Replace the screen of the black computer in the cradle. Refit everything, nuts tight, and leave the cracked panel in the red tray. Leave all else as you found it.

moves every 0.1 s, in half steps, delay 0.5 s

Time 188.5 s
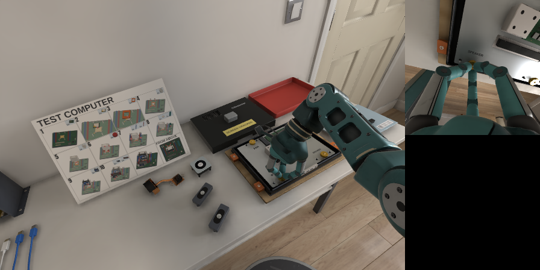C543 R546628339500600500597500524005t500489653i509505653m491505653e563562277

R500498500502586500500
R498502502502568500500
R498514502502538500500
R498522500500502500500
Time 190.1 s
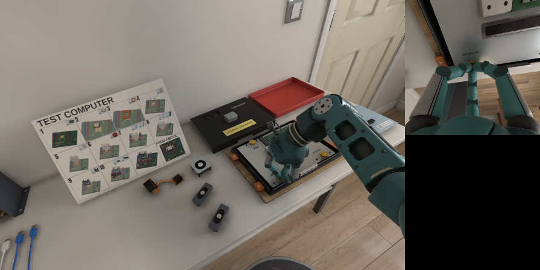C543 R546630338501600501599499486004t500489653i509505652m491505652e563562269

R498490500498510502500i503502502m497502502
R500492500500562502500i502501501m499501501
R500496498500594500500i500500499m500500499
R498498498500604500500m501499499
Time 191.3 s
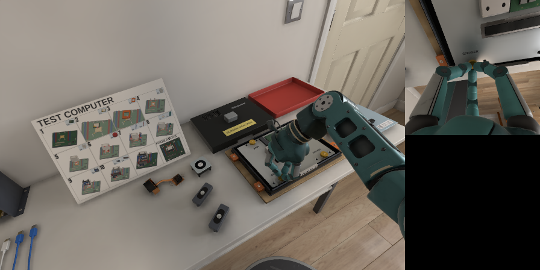C543 R546628339501600499594499467006t500489653i510505653m490506653e563562269

R498518502
R500518500500480500500
R500512500498446500500
R500512500498426500500
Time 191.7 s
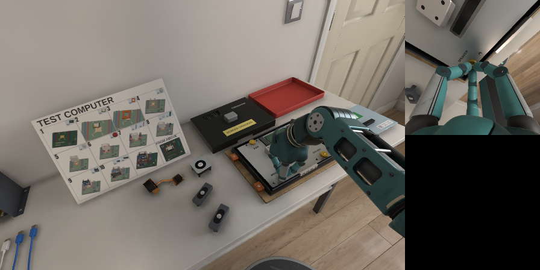C543 R546628338500600499551499414006t500489653i510506653m490506653e566560260

R500512500498410500500
R500512500500396500500
R500512500500390502500
R500512502500390502500
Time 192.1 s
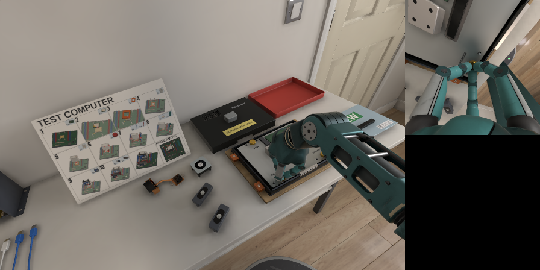C543 R546630338500600500546500411005t500489653i510506652m491505652e567560259

R500512502500390502500
R500512502498390502500
R500512502498390502500i500500501
R500510502498398502500
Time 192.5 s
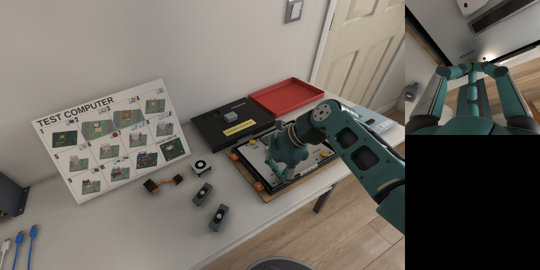C543 R546630338501600500591499458005t500489653i510506652m491505652e564561265

R498510502498434502500
R498510500498472502500m499500502
R498510500i501501502
hold
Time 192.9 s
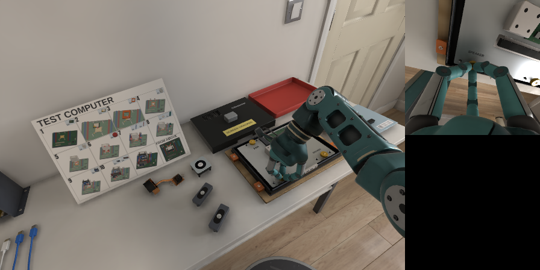C543 R546630338501600501594499533005t500489653i509505652m491505652e563562277

R498510500
R498502500
R498492500500506502500
R498492500500542502500i502501501m498501501
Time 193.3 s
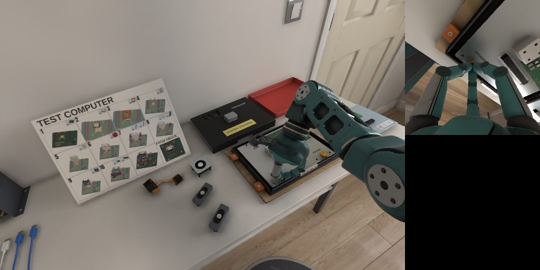C543 R546630339501600501575499567004t500489653i509505652m491505652e563562285

R500494500500582502500
R500498498500602502500i500500499m500500499
R500498498500606500500
R498500498500606500500
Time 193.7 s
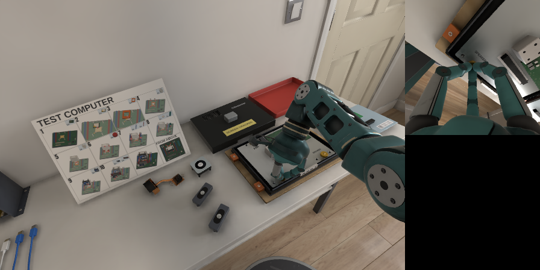C543 R546629339501600500575499566004t500489653i509505653m491505653e563562285

R498500500502606500500
R500500500502606500500
R500500500502604498500
R500500498500596498500
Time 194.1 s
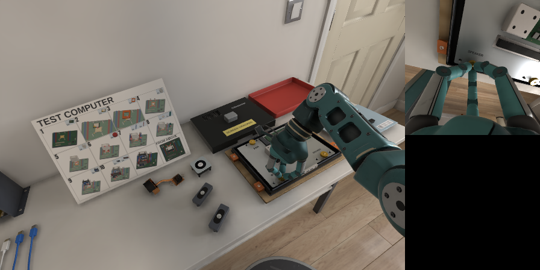C543 R546628339500600499599500514006t500489653i510506653m490506653e563562278

R500500500502586500500
R498504502502568500500
R498514502502538500500
R498520500500502500500
